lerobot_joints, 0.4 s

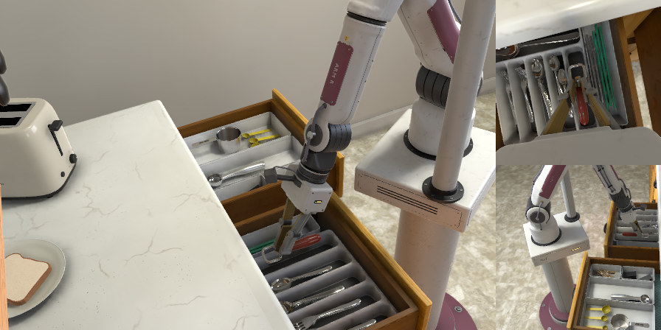R joints -75 28 129 -89 4 101, 171 472 89, 18 36 -92, 88 -48 -2, 14. Camera -291 1075 927, 52 -58 -62, -79 -61 -9
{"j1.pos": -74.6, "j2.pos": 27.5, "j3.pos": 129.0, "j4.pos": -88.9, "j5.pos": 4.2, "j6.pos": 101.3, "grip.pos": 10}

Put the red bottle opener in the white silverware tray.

{"j1.pos": -74.6, "j2.pos": 31.2, "j3.pos": 129.2, "j4.pos": -131.5, "j5.pos": 5.6, "j6.pos": 144.0, "grip.pos": 0}
